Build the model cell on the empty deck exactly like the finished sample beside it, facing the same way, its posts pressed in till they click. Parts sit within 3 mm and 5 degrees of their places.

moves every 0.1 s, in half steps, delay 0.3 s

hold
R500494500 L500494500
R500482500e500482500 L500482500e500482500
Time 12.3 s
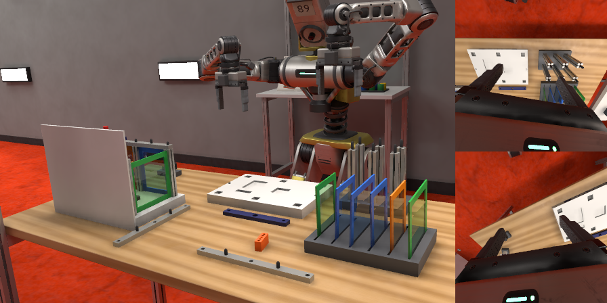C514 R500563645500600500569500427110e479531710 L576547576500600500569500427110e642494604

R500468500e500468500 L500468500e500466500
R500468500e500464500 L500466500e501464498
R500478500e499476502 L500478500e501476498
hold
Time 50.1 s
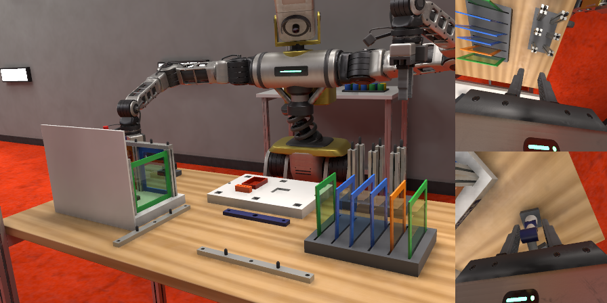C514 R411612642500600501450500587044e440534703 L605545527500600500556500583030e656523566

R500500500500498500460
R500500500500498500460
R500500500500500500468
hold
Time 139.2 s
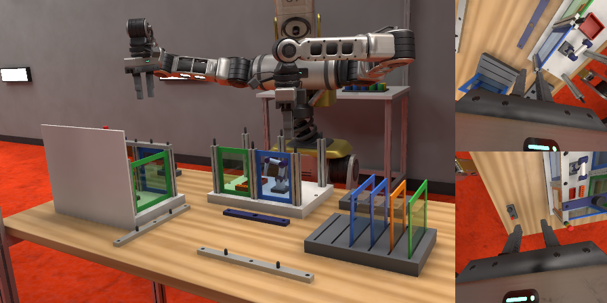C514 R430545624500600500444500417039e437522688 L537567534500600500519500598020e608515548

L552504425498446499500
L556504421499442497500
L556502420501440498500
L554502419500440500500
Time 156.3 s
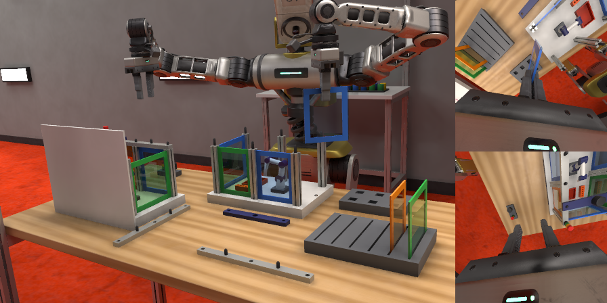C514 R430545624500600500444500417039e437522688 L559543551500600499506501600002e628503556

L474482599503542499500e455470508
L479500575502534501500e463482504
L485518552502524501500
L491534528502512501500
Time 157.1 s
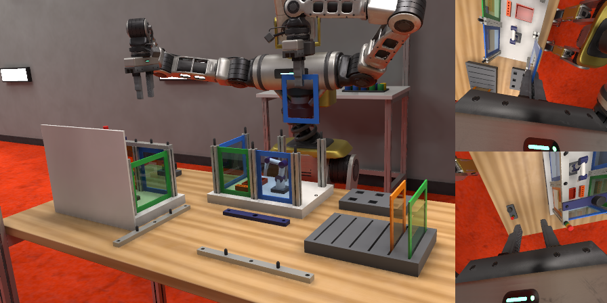C514 R430545624500600500444500417039e437522688 L550542585500600499555500583002e615496557

hold
hold
L499502497
L499506497
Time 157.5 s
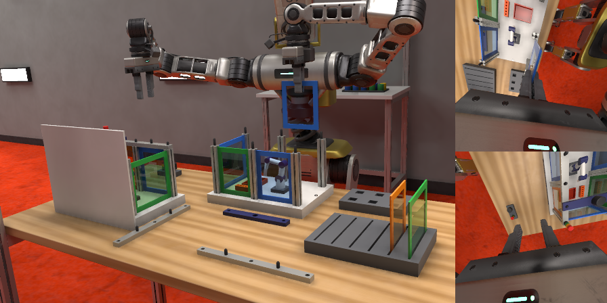C514 R430545624500600500444500417039e437522688 L550544585500600500555500583002e615496557

L501508498
L500510500
L500512500
L500512500
L500510500
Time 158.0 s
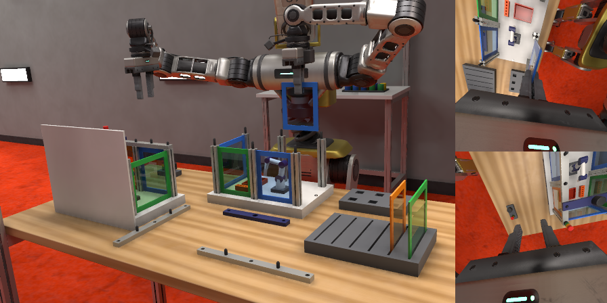C514 R430545624500600500444500417039e437522688 L549546585500600500555500583002e615497556

L500510500
L500510500
L500512500
L500512500
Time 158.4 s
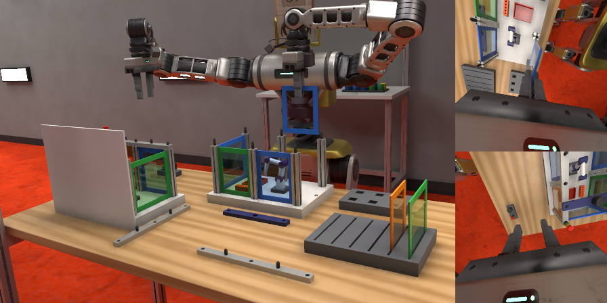C514 R430545624500600500444500417039e437522688 L549548585500600500555500583002e615498556

L500510500
L500510500
L500510500
L500508500
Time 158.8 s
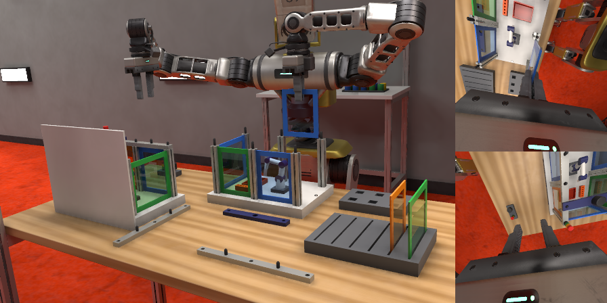C514 R430545624500600500444500417039e437522688 L549551585500600500555500583002e615499555

hold
hold
L500518500
L500540500e496510494
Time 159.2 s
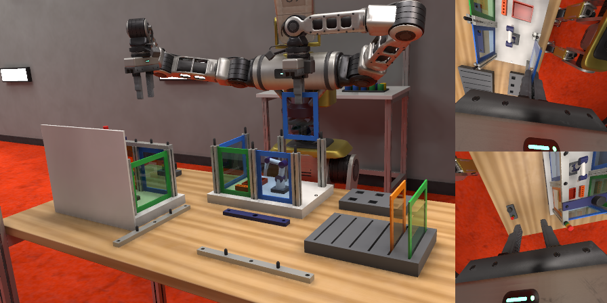C514 R430545624500600500444500417039e437522688 L549553585500600500555500583002e615500555

L498558499e495516490
L498566499e489524488
L500568500e490528486
L501568498e489528488
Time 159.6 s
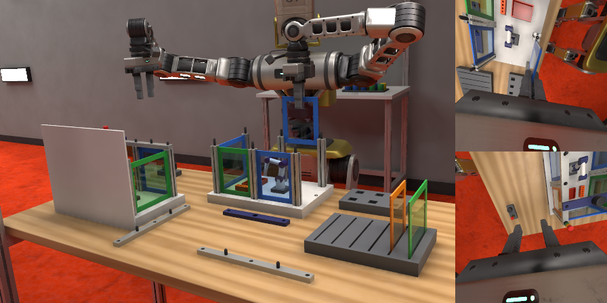C514 R430545624500600500444500417039e437522688 L549559585500600500555500583002e614502553

L501568498
L500564500
L498552499
L498538499
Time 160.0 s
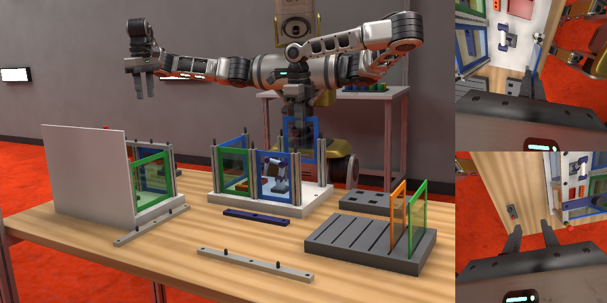C514 R430545624500600500444500417039e437522688 L550574585500600500555500583002e611509550

L501528498
L501522498
L500512500
L498504499
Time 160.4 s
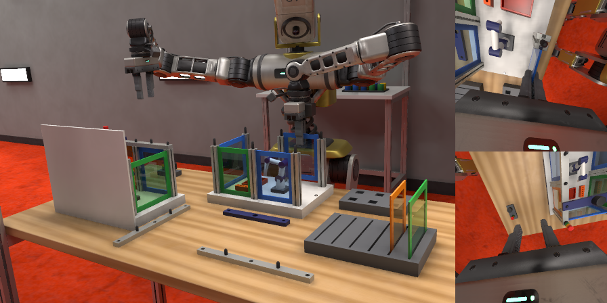C514 R430545624500600500444500417039e437522688 L549585585500600500555500583002e609513548

hold
hold
L500500500
hold
hold
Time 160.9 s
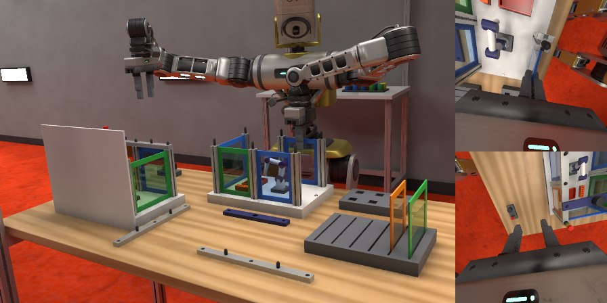C514 R430545624500600500444500417039e437522688 L550587585500600500555500583002e609514548

hold
L500500500500500500514
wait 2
L500500500
L500492500
L500474500
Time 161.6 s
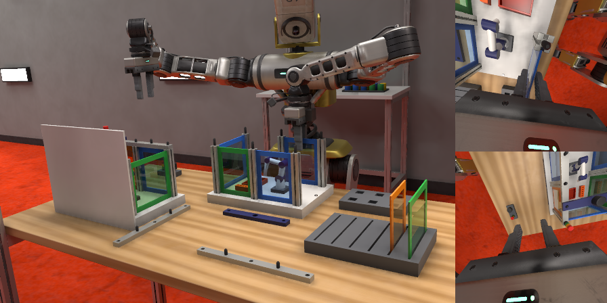C514 R430545624500600500444500417039e437522688 L550587585500600500555500583016e609514548

L498450499
L498426499
L500420500500500500504
L502434501
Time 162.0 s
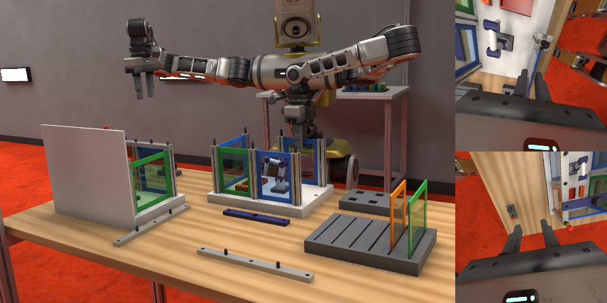C514 R430545624500600500444500417039e437522688 L549583585500600500555500583016e610512549

L502456501
L500480500
L498494499
hold
